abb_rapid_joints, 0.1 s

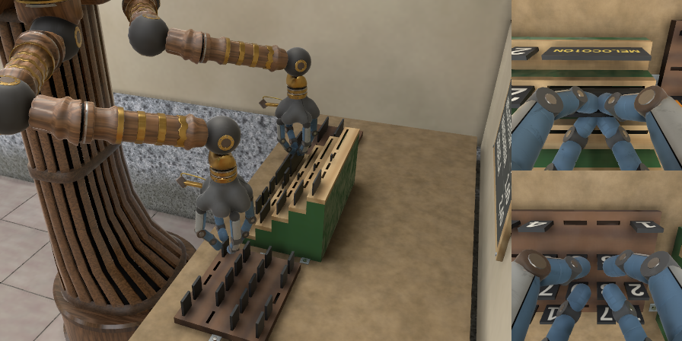R joints 71 92 -105 105 87 -75 -7, 623 -467 119, 0 0 -100, 76 65 0, 28, tips 0 -24 178, 24 0 179, 0 24 179, -24 0 179. L joints -65 91 103 95 -88 -75 -80, 688 10 128, 4 0 -100, -65 76 -3, 6, tips 0 13 177, 12 2 176, -1 -12 176, -12 -1 176. Torso joints 340. Base. Camera 972 -1360 880, -25 82 -51, 96 29 -1
T_ROB_R: MoveAbsJ [71.0,91.5,-104.8,104.8,87.4,-75.1,-6.5], vmax, fine, tool0;
T_ROB_R: g_MoveTo 27.7;
T_ROB_R: Set_thumb [0.0,-23.7,178.4];
T_ROB_R: Set_index [23.5,-0.3,178.5];
T_ROB_R: Set_middle [-0.1,23.6,179.1];
T_ROB_R: Set_ring [-23.7,0.2,178.9];
T_ROB_L: MoveAbsJ [-65.3,90.7,103.2,95.1,-88.1,-74.8,-79.6], vmax, fine, tool0;
T_ROB_L: g_MoveTo 6.1;
T_ROB_L: Set_thumb [0.0,13.5,176.5];
T_ROB_L: Set_index [11.5,2.1,175.6];
T_ROB_L: Set_middle [-1.3,-12.2,176.3];
T_ROB_L: Set_ring [-12.3,-1.3,176.2];
Set_torso [339.8];
Set_base [0.0,0.0,0.0];

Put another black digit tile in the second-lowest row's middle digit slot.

T_ROB_R: MoveAbsJ [72.9,90.8,-105.7,99.9,87.5,-74.2,-13.0], vmax, fine, tool0;
T_ROB_R: g_MoveTo 27.5;
T_ROB_R: Set_thumb [0.0,-23.5,178.4];
T_ROB_R: Set_index [23.8,0.0,178.2];
T_ROB_R: Set_middle [-0.1,23.5,179.2];
T_ROB_R: Set_ring [-23.9,0.1,178.9];
T_ROB_L: MoveAbsJ [-65.3,90.8,103.1,95.2,-88.1,-75.0,-79.7], vmax, fine, tool0;
T_ROB_L: g_MoveTo 0.0;
T_ROB_L: Set_thumb [-1.0,-5.4,164.4];
T_ROB_L: Set_index [-11.5,-7.9,159.6];
T_ROB_L: Set_middle [2.8,14.8,157.3];
T_ROB_L: Set_ring [14.7,7.6,157.2];
Set_torso [337.9];
Set_base [0.1,-0.2,0.0];
